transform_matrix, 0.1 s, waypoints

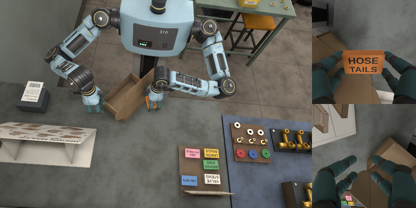R 424 -222 184, 5 17 -98, -100 1 -5, 26, tips 18 -21 131, 19 21 131, -19 22 131, -19 -21 132. L 348 15 129, 3 -10 -99, 96 26 0, 69, tips 19 42 131, 19 -44 131, -19 -44 131, -19 42 131. Base. Camera 832 -50 1062, -45 9 -89, -4 99 12
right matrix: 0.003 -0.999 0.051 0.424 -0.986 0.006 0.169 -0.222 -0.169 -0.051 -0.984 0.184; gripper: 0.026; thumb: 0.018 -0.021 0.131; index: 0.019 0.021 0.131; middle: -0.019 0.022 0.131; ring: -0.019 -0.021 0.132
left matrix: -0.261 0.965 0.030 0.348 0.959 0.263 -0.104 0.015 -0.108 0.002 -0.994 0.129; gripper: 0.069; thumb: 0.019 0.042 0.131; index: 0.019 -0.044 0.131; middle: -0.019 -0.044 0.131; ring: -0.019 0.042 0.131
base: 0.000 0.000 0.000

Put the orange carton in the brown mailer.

right matrix: 0.003 -0.999 0.051 0.424 -0.985 0.006 0.171 -0.221 -0.171 -0.050 -0.984 0.184; gripper: 0.025; thumb: 0.018 -0.020 0.131; middle: -0.019 0.021 0.132
left matrix: -0.043 0.999 0.011 0.352 0.992 0.044 -0.120 -0.062 -0.120 0.006 -0.993 0.127; gripper: 0.055; thumb: 0.019 0.033 0.130; index: 0.019 -0.031 0.130; middle: -0.019 -0.031 0.131; ring: -0.019 0.029 0.130
